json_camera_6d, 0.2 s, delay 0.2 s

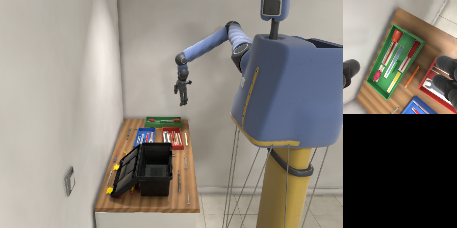R 63 -122 2300, -8 64 77, 40 72 -56, 107, tips 0 -69 177, 15 60 178, -15 61 178. Base. Camera 1061, 1 -92 -39
{"arm": {"position": [0.063, -0.122, 2.300], "rotation": [0.913, -0.265, 0.311, 0.401, 0.725, -0.560], "gripper": 0.107, "thumb": [0.000, -0.069, 0.177], "index": [0.015, 0.060, 0.178], "middle": [-0.015, 0.061, 0.178]}, "base": [0.000, 0.000, 0.000]}

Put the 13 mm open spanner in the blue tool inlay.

{"arm": {"position": [0.075, -0.060, 2.218], "rotation": [0.781, -0.324, 0.534, 0.605, 0.602, -0.520], "gripper": 0.076, "thumb": [0.000, -0.055, 0.177], "index": [0.015, 0.041, 0.170], "middle": [-0.015, 0.041, 0.171]}, "base": [0.000, 0.000, 0.000]}
